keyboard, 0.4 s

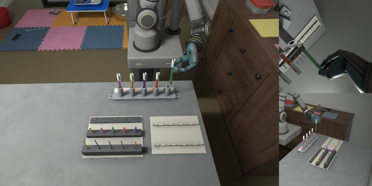R 117 425 448, -91 6 -42, 42 4 -91, 6, tips 14 30 105, 20 49 106, 6 48 105. Base. Camera 602, -1 79 62, 100 2 0

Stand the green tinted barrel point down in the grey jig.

> a1 f3 w6 k2 e2 j2 x6
